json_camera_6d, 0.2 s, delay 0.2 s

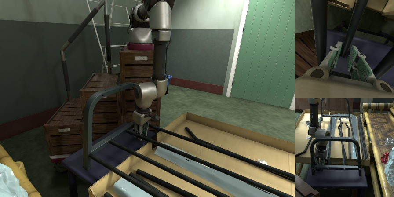R -38 182 864, -10 86 51, -62 35 -71, 26. Camera 506, 2 -93 -36
{"arm": {"position": [-0.038, 0.182, 0.864], "rotation": [0.781, 0.383, -0.494, -0.617, 0.345, -0.707], "gripper": 0.026}}

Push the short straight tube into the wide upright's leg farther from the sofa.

{"arm": {"position": [-0.038, 0.182, 0.864], "rotation": [0.782, 0.382, -0.493, -0.616, 0.346, -0.708], "gripper": 0.000}}
